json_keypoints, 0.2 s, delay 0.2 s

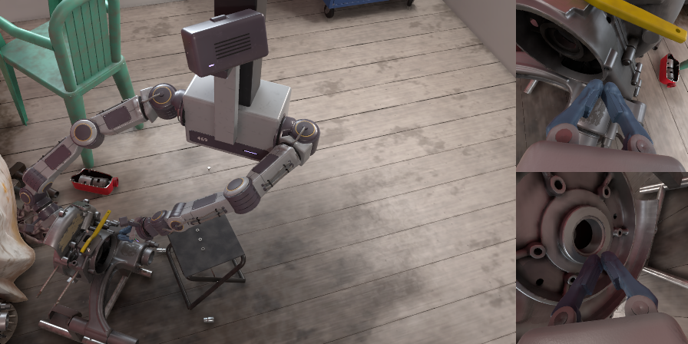R 425 -424 361, 33 73 -59, 34 -68 -65, 0. L 374 -252 389, 15 -78 -61, -98 -18 0, 0. Base. Camera 1021 312 1759, -60 -13 -79, -29 95 6
{"right": {"points": [384.9, -512.0, 431.9, 421.7, -417.0, 367.6, 428.5, -430.6, 354.6]}, "left": {"points": [356.9, -158.0, 462.0, 364.6, -253.8, 389.3, 384.2, -250.1, 389.3]}, "base": [0.0, 0.0, 0.000]}

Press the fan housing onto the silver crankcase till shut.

{"right": {"points": [386.3, -490.8, 421.2, 424.1, -396.7, 356.3, 431.1, -410.7, 343.2]}, "left": {"points": [357.7, -173.8, 458.9, 366.1, -271.1, 388.6, 385.7, -267.4, 388.7]}, "base": [-0.1, 0.0, 0.000]}
